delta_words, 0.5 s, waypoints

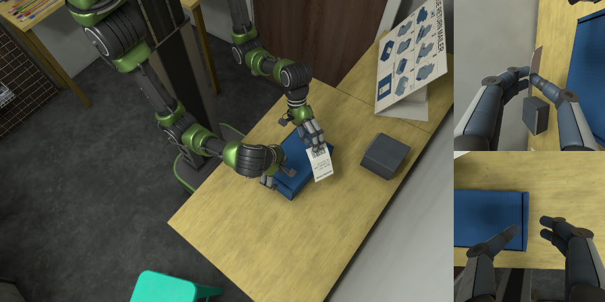R 29 952 443, 12 99 -4, -60 4 -80, 32, tips 0 -25 145, 12 24 147, -12 24 147. L 158 900 518, 35 46 -81, -37 87 33, 0, tips 0 8 145, 12 -6 146, -12 -5 146. Base. Camera 1913, -12 86 50, 99 14 0

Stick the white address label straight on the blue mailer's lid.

R left 5 up 2 near 24 tipaway 2 cw 7 tipleft 7 open 1t500499501i500500501m500500501 L left 71 down 11 away 21 tipaway 5 ccw 18 tipright 10 open 1t500493497i500507497m500507497 B500500500
